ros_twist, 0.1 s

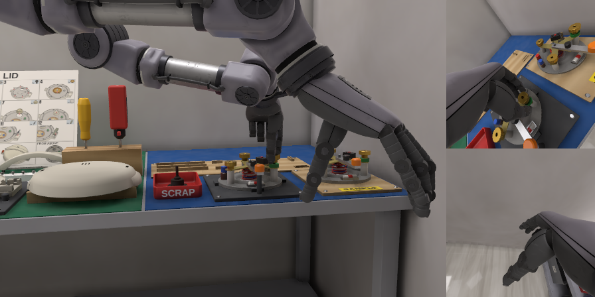R 622 -9 113, 0 0 -100, 100 0 0, 96, tips 15 -12 123, 26 105 124, 5 106 125, -16 106 122, -40 102 103. L 430 450 67, 0 0 -100, 10 -99 0, 26, tips 15 -24 124, 22 -67 125, 5 -63 125, -12 -43 56, -28 -40 51. Base. Camera 627 -523 253, -30 94 -17, 95 30 -1

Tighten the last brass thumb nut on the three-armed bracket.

right_twist: {linear: {x: 0.000, y: 0.000, z: 0.000}, angular: {x: 0.00, y: 0.00, z: 0.00}}
right_gripper: {position: 0.096}
right_thumb: {thumb_x: 0.000, thumb_y: 0.000, thumb_z: 0.000}
right_index: {index_x: 0.000, index_y: 0.000, index_z: 0.000}
right_middle: {middle_x: 0.000, middle_y: 0.000, middle_z: 0.000}
right_ring: {ring_x: 0.000, ring_y: 0.000, ring_z: 0.000}
right_little: {little_x: 0.000, little_y: 0.000, little_z: 0.000}
left_twist: {linear: {x: 0.000, y: 0.000, z: 0.000}, angular: {x: -0.04, y: -0.02, z: 1.90}}
left_gripper: {position: 0.026}
left_thumb: {thumb_x: 0.000, thumb_y: 0.000, thumb_z: 0.000}
left_index: {index_x: 0.000, index_y: 0.000, index_z: 0.000}
left_middle: {middle_x: 0.000, middle_y: 0.000, middle_z: 0.000}
left_ring: {ring_x: 0.000, ring_y: 0.000, ring_z: 0.000}
left_little: {little_x: 0.000, little_y: 0.000, little_z: 0.000}
cmd_vel: {linear: {x: 0.000, y: 0.000}, angular: {z: 0.00}}
